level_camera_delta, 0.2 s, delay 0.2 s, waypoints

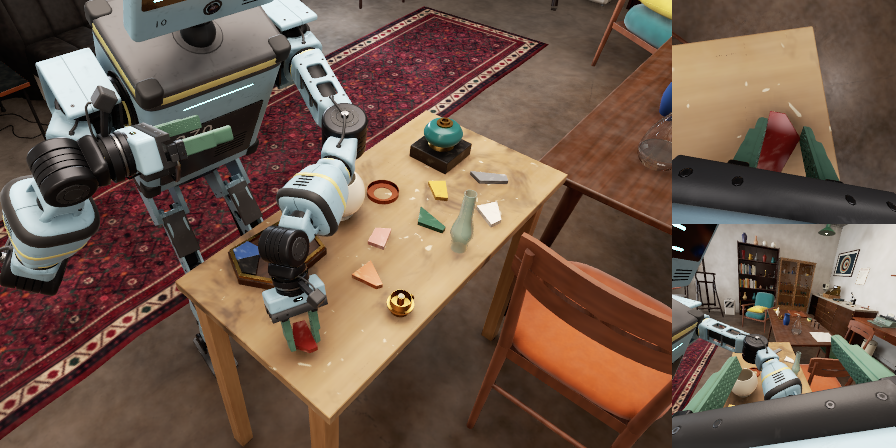R -194 465 684, 81 7 59, 57 -34 -75, 110. L -65 907 606, 14 93 -33, -91 0 -41, 41. Base. Camera 1725, 0 70 72, 100 0 0

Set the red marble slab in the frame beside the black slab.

R500500500500500500500 L481461562501449500490 B499500500
